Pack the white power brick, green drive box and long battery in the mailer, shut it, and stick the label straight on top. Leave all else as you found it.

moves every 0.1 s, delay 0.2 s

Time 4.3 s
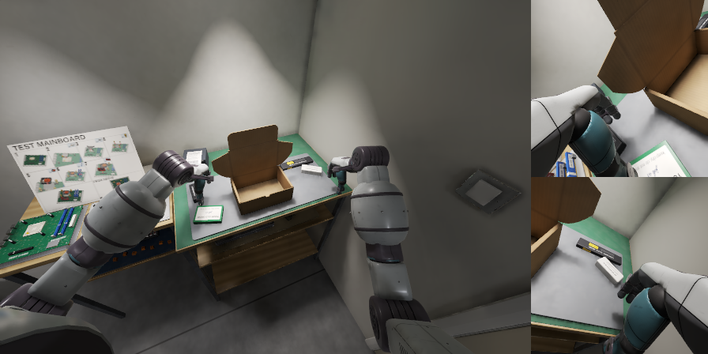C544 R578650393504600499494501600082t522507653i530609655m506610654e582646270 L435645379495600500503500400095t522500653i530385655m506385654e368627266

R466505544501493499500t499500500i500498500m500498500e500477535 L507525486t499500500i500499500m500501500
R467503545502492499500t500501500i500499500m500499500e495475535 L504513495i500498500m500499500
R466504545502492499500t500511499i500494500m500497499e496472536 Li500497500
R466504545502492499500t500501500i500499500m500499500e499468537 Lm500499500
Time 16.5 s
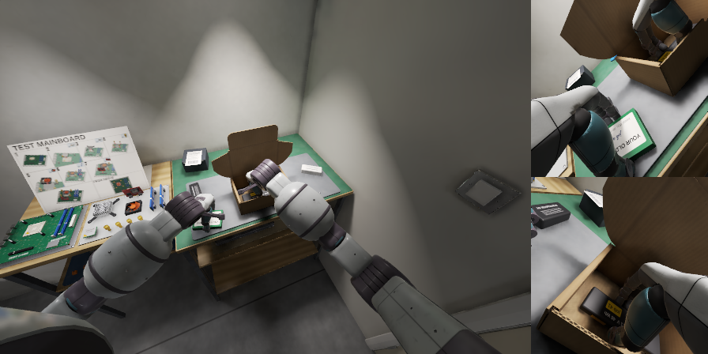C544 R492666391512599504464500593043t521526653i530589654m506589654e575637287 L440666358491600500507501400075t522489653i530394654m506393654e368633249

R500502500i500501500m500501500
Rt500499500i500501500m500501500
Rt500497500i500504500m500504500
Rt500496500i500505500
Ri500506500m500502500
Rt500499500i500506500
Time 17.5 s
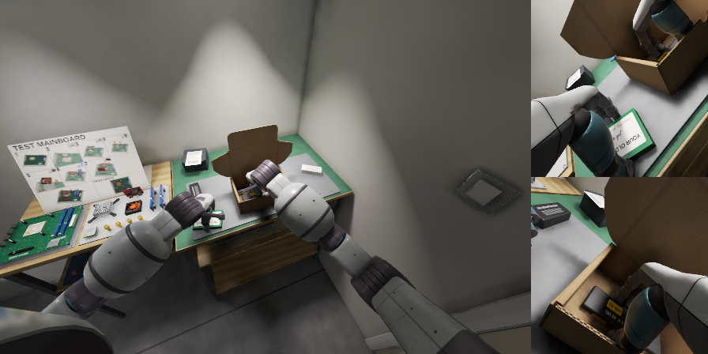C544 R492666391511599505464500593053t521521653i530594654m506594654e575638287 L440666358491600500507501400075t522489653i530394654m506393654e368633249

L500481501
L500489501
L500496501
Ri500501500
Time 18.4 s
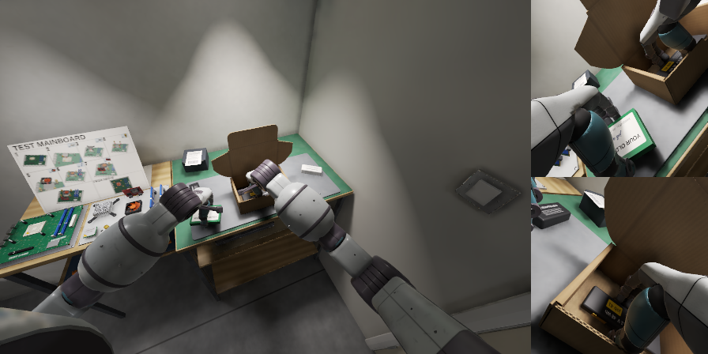C544 R492666391511599505464500593054t521521653i530596655m506594654e575638287 L440657358491600500507501400075t522489653i530394654m506393654e367631252

R512457502499503500500i500499500m500502500 L515477511499517500500
R528465507499507500500 L518479513499519500500
R542478512499511500500 L520482513500519499500
R550487515499513501500 L523484514500519499500
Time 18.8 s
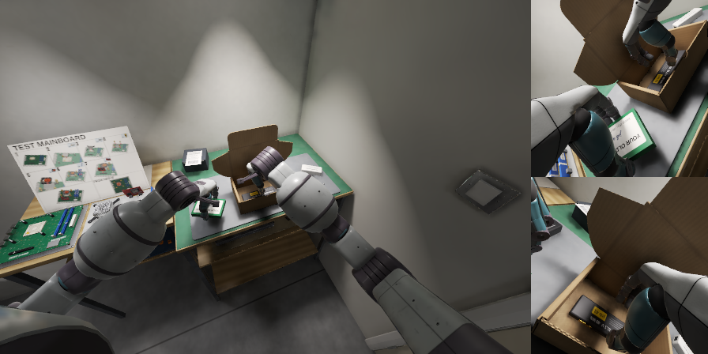C544 R493652392511599505465499594054t521521653i530595655m506594654e577633292 L444649361491600501491501400075t522489653i530394654m506393654e365627260

R551490516500514501500 L525486515500519500500
R551495517500514500500 L528489516500519500500
R549500520500513500500e518494499 L531493517500519499500
R548503523500512500500 L534495520500519499500
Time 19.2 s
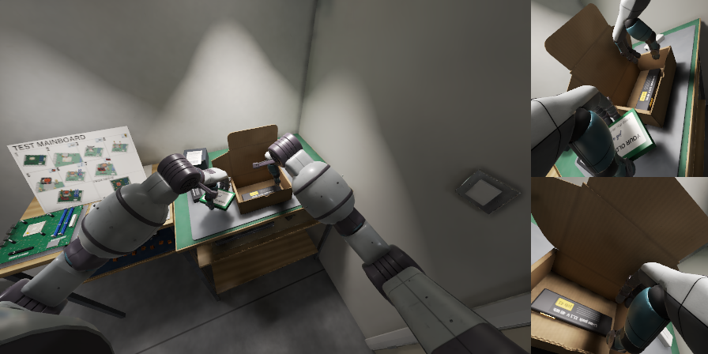C544 R511643396511599502481500598055t521521653i530595655m506596654e584631292 L453641367491600503463500407075t522489653i530394654m506393654e366623271

R547505526500511500500 L536499521500519499500
R544509529500510500500 L538503523500519499500
R541511533500510500500 L538505524500518500500
R537513536501509500500 L538506524500518499500
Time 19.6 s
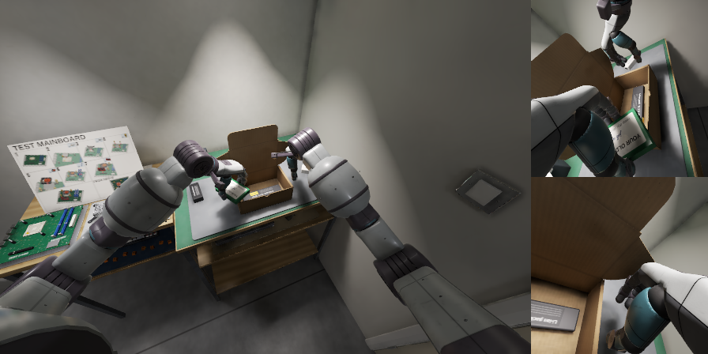C544 R534643406510599499502500600055t521521653i530595655m506596654e590628292 L468639376493600506436500423075t522489653i530394654m506393654e374623284

R535515538501508500500 L537506524500519499500
R531519538501508500500 L535506523500519499500
R527519537501507501500 L533504521500517499500
R520520528501505500500 L526503516500514500500
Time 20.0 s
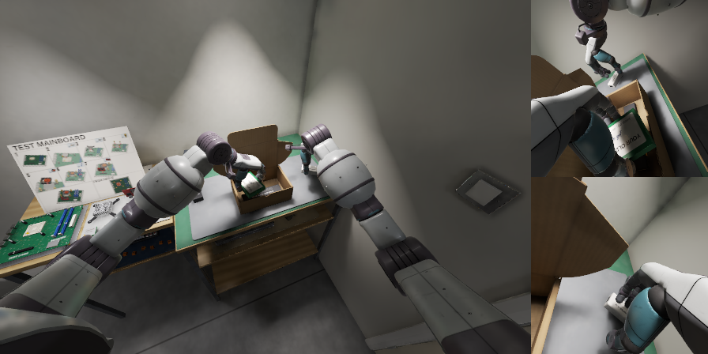C544 R549648419509600498514501599055t521521653i530595655m506596654e590625296 L483641384494600506419499441075t522489653i530394654m506393654e386622297

R512517518 L518501510501510500500
R504510508502501500500 L508500504501505499500
hold
L499499499500500500500
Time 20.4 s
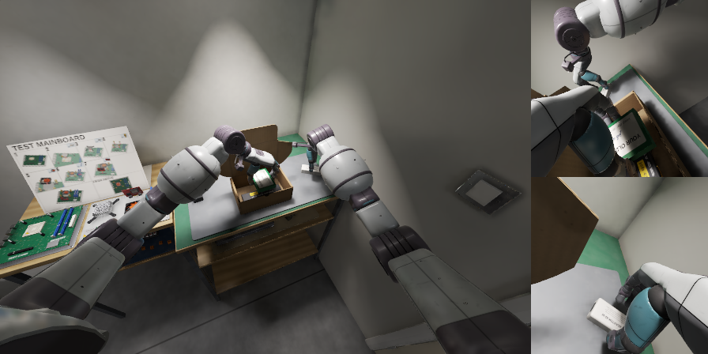C544 R560656432508600496523502597055t521521653i530595655m506596654e586621301 L495643392496600507408499462075t522489653i530394654m506393654e396620306

L500499500
hold
hold
R500502500 L500501500
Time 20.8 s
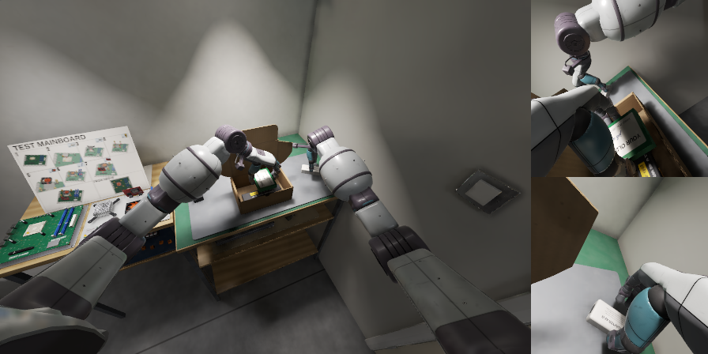C544 R561657434508600498523500597055t521521653i530595655m506596654e587621301 L497642393497600508407500464075t522489653i530394654m506393654e397620307

R501508499 L497508502
R502515497e503503496 L494517505
R502519497 L495525505
R502516499t500502500i500498500m500499500 L498528503
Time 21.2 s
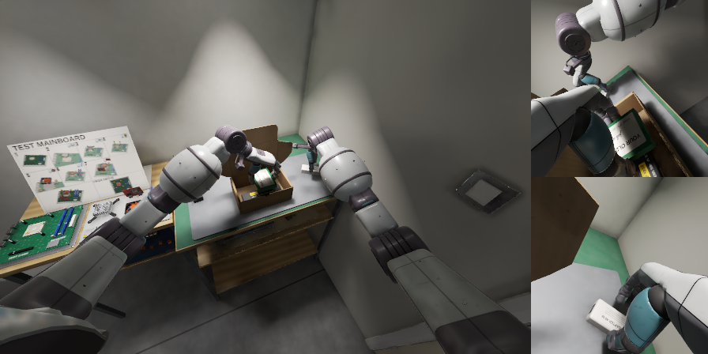C544 R561659434508600498523500597055t521521653i530595655m506596654e586621301 L496644394496600508407499464075t522489653i530394654m506393654e397620307

R500509500t500505500i500495500m500495500 L500529500
Rt500505500i500495500 L500526499
Rt500505500i500495500m500495500 L500518499
Rt500504500i499500500m500495500 L499513500t500484500i500511500m500506500
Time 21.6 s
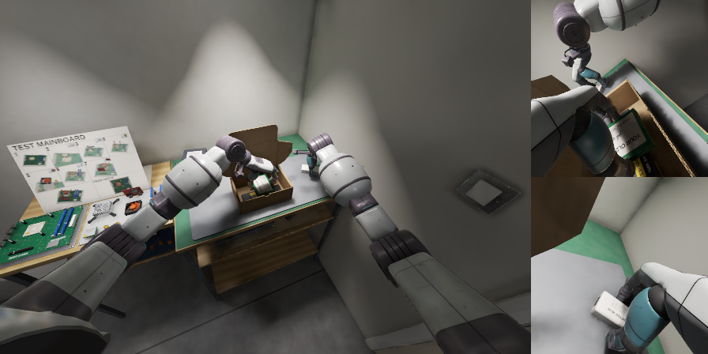C544 R561665432508600498523500597051t521522653i530593655m506595654e587623299 L495655395496600507407499464075t522489653i530394654m506393654e397624304

Rt500504500i500501500m500495500 L499507500t500495500i500504500m500502500
Rt500500499i500498500m500501500 L500502500t500501500i500499500m500499500
Rt501507498i500493499m500499499
Rt501515497i500488498m500496499 Li500499500m500499500
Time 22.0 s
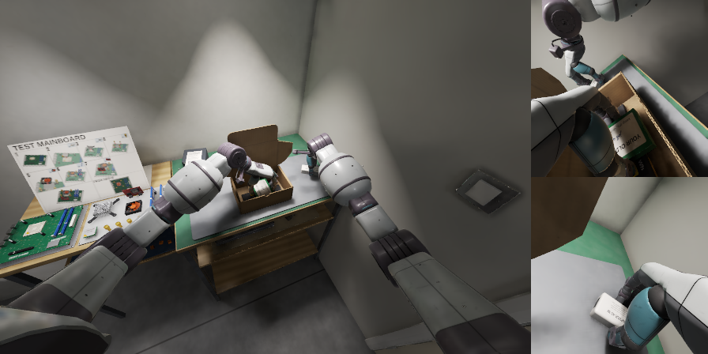C544 R561665433508600498523500597044t521526653i530591655m506590654e587623300 L495661395497600508407500464076t521490653i530394654m506394654e398625302

Rt501521496i500486497m500493498 Lt500499500i500498500m500499500
Lt500501500i500496500m500497500
Rt502520496i499486497m500493498 Lt500504500i500494500m500495500
Lt500505500i500494500m500496500
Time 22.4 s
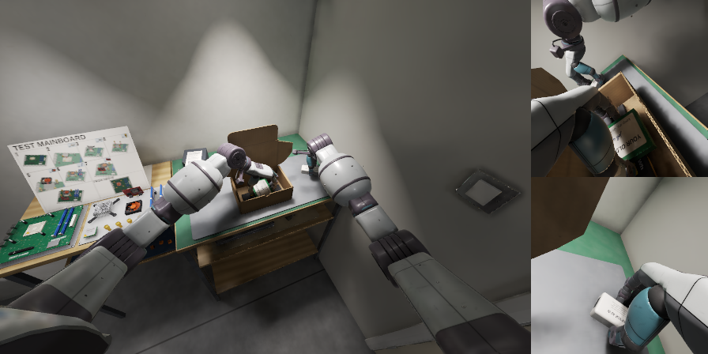C544 R561665433508600498523500597040t521528653i530588655m506589654e587623300 L495661395497600508407500464080t521492653i530393654m506392654e398625302

Lt500503500i500495500m500499500
R500499500 Li500496500
R500491500 Lt500499500
R500482500 Li501498500
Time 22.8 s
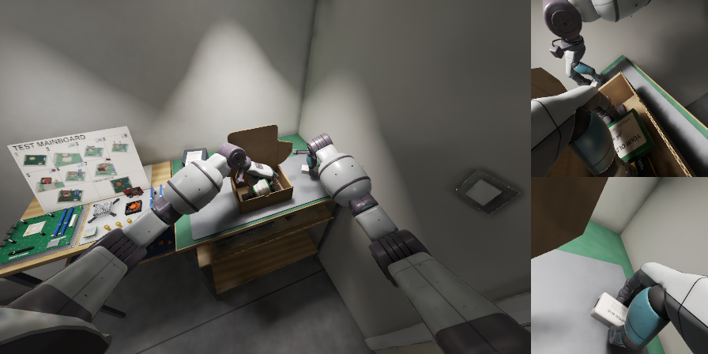C544 R561665433508600498523500597040t521529653i529588655m505589654e587623300 L495661395497600508407500464088t521496653i530388654m506388654e398625302

R500477501 Li501499500
R500481500
R500488500 Li500501500
hold
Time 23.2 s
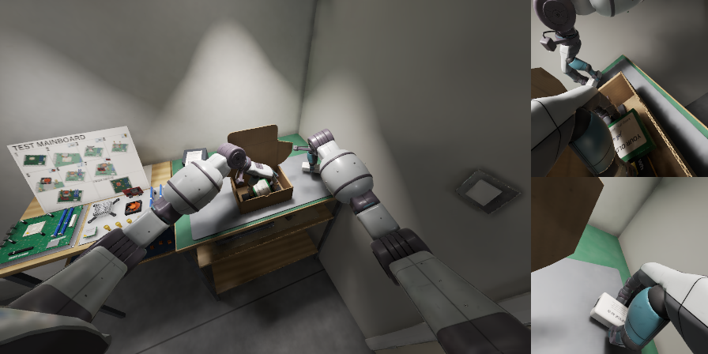C544 R561659433508600498523500597040t521528653i529588655m505589654e588622300 L495661395497600508407500464089t521496653i530386654m506388654e398625302

Li500502500
hold
R499498500 L500498500
R497492495500495499500 L500488500i501502501
R494486490500490499500 L499474500500501500500i500502501
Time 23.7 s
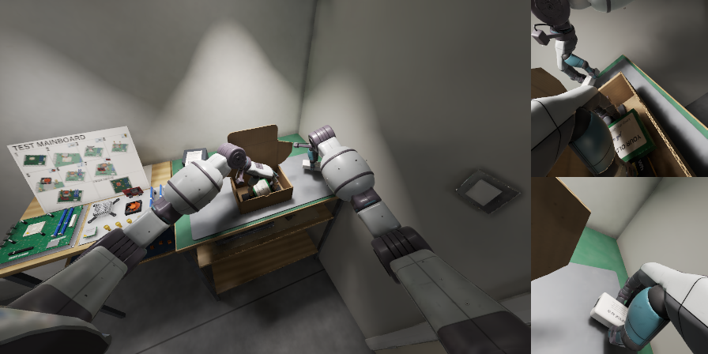C544 R561656433508600498523500597040t521528653i529588655m505589654e588621301 L495661395497600508407500464089t521496653i530386654m506388654e398625302

R492483485500485500500 L495461498502502500500i500501500
R490486481500482501500 L489457495503505500500t500498500m500502500
R489489480499481501500t501520495i500486497m501493498 L479459494505509500500t500495500i500503499m500505500
R488490481499481500500 L468462494507512500500t500492500i500507500m500508500
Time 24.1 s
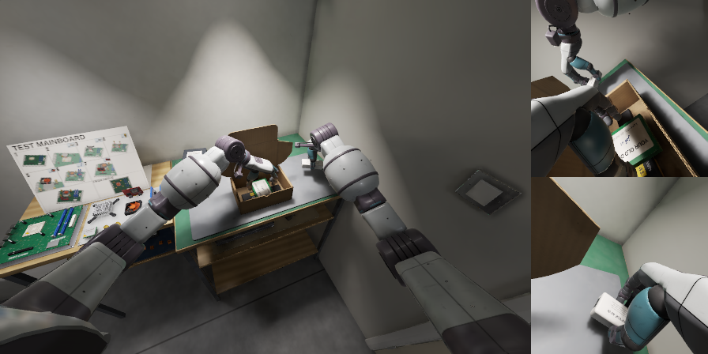C544 R559651429509600499510500599040t522528653i529588655m505589654e592621298 L494651395497600509406500465087t521496653i530388655m506388654e396622304

R487490483499480500500 L463468493508514500500t500489500i500509500m500510500
R486491483499480501500e517496494 L461471493508515499500t500490500i500511500m500506500
R486491484499481501500 L461472493508515499500t500496500i500505500m500505500
R487492484500481501500 L461471493508515498500t500497500i500505500m500504500
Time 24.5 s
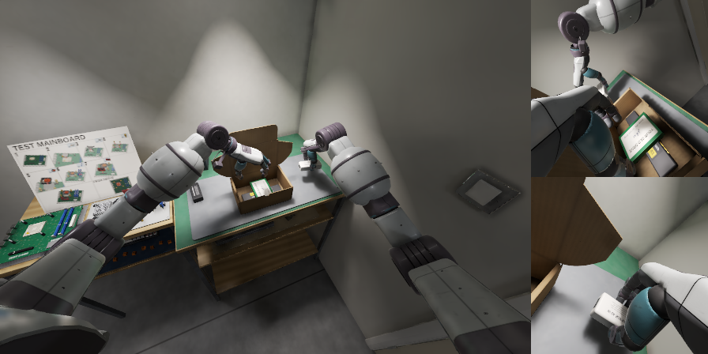C544 R554647422510600502482500598040t521528653i530588655m506589654e599621294 L483635393499598520402503481073t521488653i530395655m506396654e384615303

R486492485500480501500 L461471493508515498500t500501500i500501500m500501500
R486493485499480500500 L460471494508515497500t500493500i500506500m500502500
R484493486499481500500 L460469494508515497500t500499500i500501500
R483494487499481501500 L460468494507515496500t500495500i500504500m500503500
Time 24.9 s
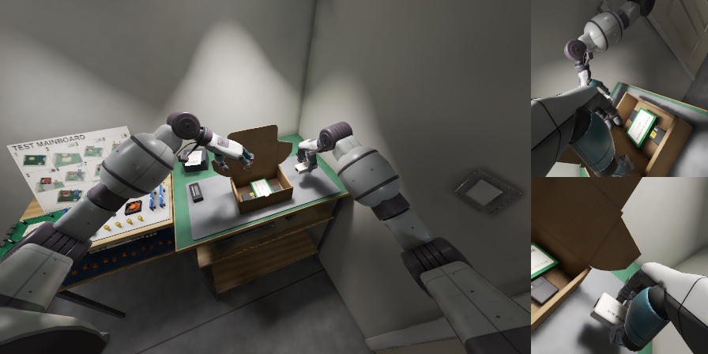C544 R549644416508600504458499591040t521528653i530588655m506589654e604620292 L469624390506595530400506501062t521483653i530401655m506401655e370608296

R483495487499481501500 L461468494507514496500t500501500i500498500m500501500
R483495488499481500500 L463469495507514496500t500501500
R482495488499480500500 L470474496506512496500i500498500
R480496489499480501500 L477481497503508497500
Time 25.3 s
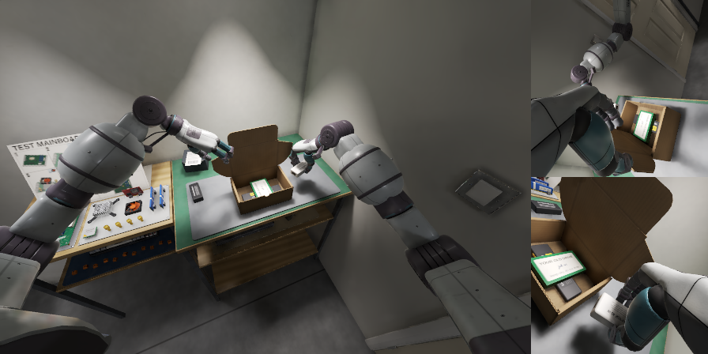C544 R541641409507600507432500573040t521528653i530588655m506589654e606618293 L451609388520590540404510526055t522479653i530405655m506403655e360602290

R480497490499481501500 L488491499501504499500
R479498491499481500500 L496497501
R478498491499481500500 L500500500
R477499491499481500500
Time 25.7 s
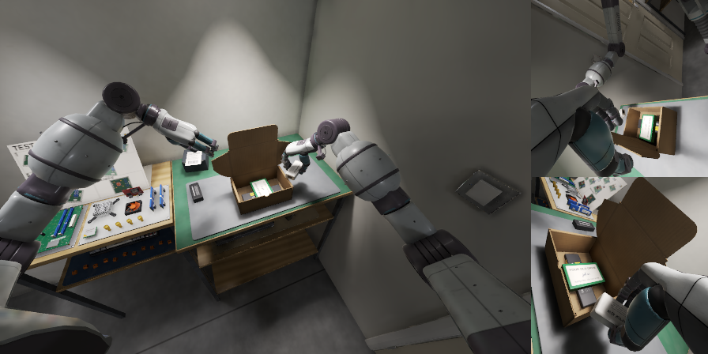C544 R533639405505600508414500550040t521528653i530588655m506589654e605616296 L442600386529586542409512539058t521481653i530403655m506403655e357598288

R476498492500481500500
R474499492500480500500
R474501492499480500500
R473501492499481500500
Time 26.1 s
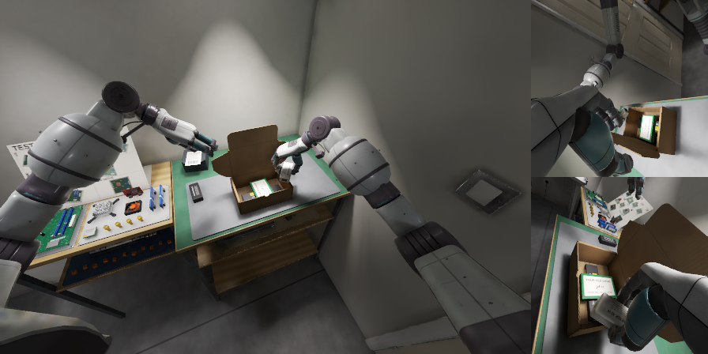C544 R524639401503600508404500528040t521528653i530588655m506589654e600614301 L442600386529586542409512539058t521481653i530403655m506403655e356598288

R472501492500481500500
R470502491500481500500
R470502491499481500500
R470502491499482500500
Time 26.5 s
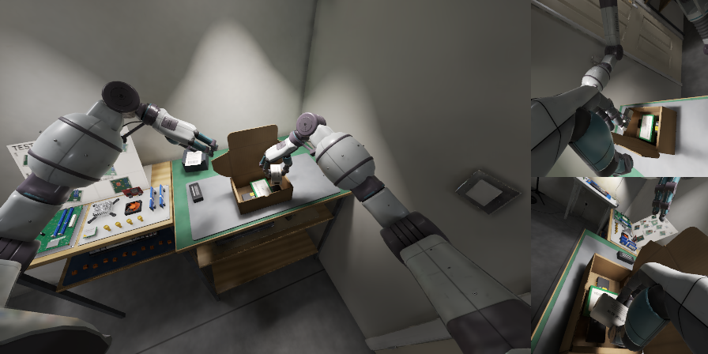C544 R511639398500600509400500495040t521528653i530588655m506589654e592612306 L442600386529586542409512539058t521481653i530403655m506403655e356598288

R474502493500485500500
R481501495500489500500
R490501496500494500500
hold
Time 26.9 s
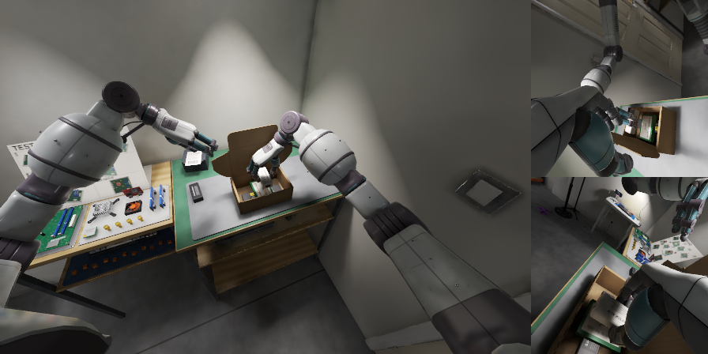C544 R498640394498600508405500469040t521528653i530588655m506589654e582610312 L442600386529586542409512539058t521481653i530403655m506403655e357598288

hold
hold
R499510504
R498521507
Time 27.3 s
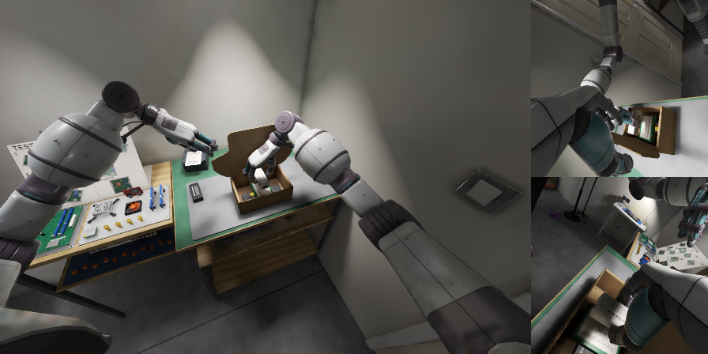C544 R496641393497600508407500464040t521528653i530588655m506589654e580609313 L442600386529586542409512539058t521481653i530403655m506403655e356598288

R498529505
R499528502
R500523500
R500516500t501515497i500489498m500494499
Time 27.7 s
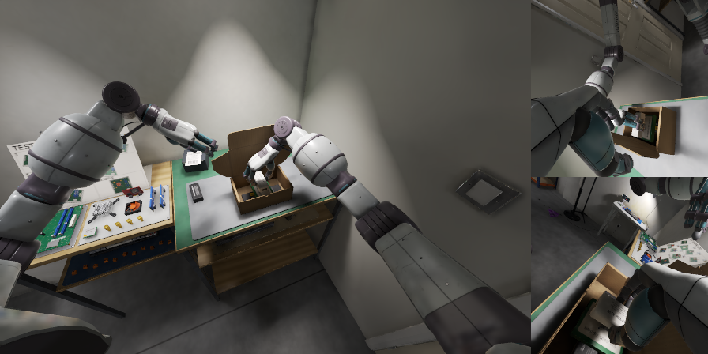C544 R495648395497600508407500464040t521528653i530588655m506589654e578611312 L442600386529586542409512539058t521481653i530403655m506403655e357598288

R500507500t500505499i500496499m500498499
Rt500499500i500501500m500501500
hold
Ri500501500m500501500
